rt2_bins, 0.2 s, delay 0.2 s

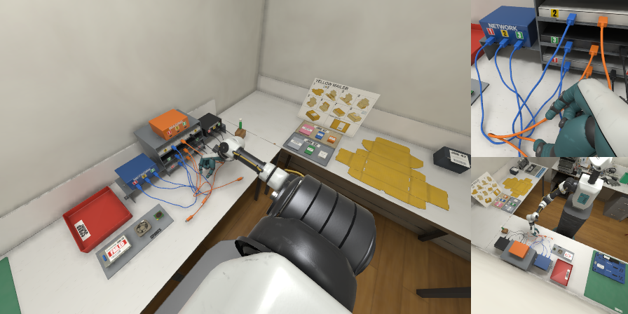R 455 -317 111, -8 60 -79, 100 4 -8, 18, tips 16 24 124, 15 70 125, 6 43 74, -10 40 66, -21 40 59. Base. Head -50 48. Camera 42 -66 748, 43 -51 -75, -77 -64 0

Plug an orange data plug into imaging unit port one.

0 110 132 114 130 123 152 208 128 128 128 128 128 128 128 128 128 128 128 128 128 128 128 128 128 128 128 128
